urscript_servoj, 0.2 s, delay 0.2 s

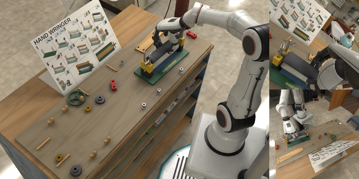R joints 53 -3 123 27 37 -67, 432 -345 122, 1 0 -100, 93 -38 1, 42, tips 22 35 177, 33 98 178, 9 98 178, -15 61 79, -31 60 72. Torso joints 410. Camera 212 754 1172, 20 -59 -78, -94 -33 1
servoj([0.9255, -0.0537, 2.1545, 0.4800, 0.6455, -1.1755])
rq_move(177)
set_thumb([0.022, 0.035, 0.177])
set_index([0.033, 0.098, 0.178])
set_middle([0.009, 0.098, 0.178])
set_ring([-0.015, 0.061, 0.079])
set_little([-0.031, 0.060, 0.072])
set_torso([0.410])

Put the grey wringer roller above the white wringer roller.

servoj([0.9380, -0.1145, 2.0386, 0.3044, 0.8277, -1.0773])
rq_move(161)
set_thumb([0.022, 0.032, 0.177])
set_index([0.033, 0.101, 0.178])
set_middle([0.009, 0.101, 0.178])
set_ring([-0.015, 0.059, 0.084])
set_little([-0.031, 0.058, 0.076])
